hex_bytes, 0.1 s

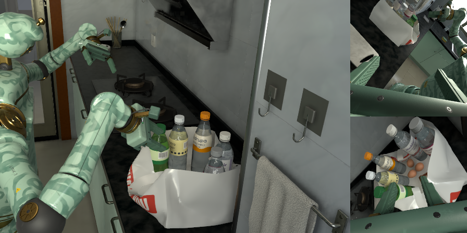R -20 476 897, 60 64 49, 18 48 -86, 47. L -275 428 1420, 42 45 -79, -68 -43 -60, 110. Camera 729, 2 41 91, 100 -5 0

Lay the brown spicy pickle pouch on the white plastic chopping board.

80E7DD82E7537CE89E9298008007FF800800800000
